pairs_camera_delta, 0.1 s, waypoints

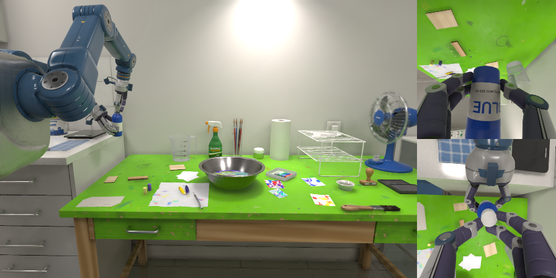R -428 -143 1187, -27 89 37, -4 -39 92, 10, tips 0 -13 144, 12 22 146, -12 5 144. L -453 -44 1228, 68 70 21, 3 -31 95, 38, tips 0 28 145, 12 -29 146, -12 -27 146. Camera 419, 0 -98 -20

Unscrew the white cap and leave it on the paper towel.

R: position x=+1 y=-2 z=+4 rotation rx=+8.4 ry=-36.0 rz=-11.8 grip=-10 thumb thumb_x=+0 thumb_y=+24 thumb_z=-13 index index_x=+0 index_y=-40 index_z=-23 middle middle_x=+0 middle_y=+3 middle_z=+2 | L: position x=+0 y=+0 z=+0 rotation rx=+0.1 ry=+0.0 rz=+0.1 grip=-14 thumb thumb_x=+0 thumb_y=-34 thumb_z=-16 index index_x=+0 index_y=+28 index_z=-10 middle middle_x=+0 middle_y=+27 middle_z=-10
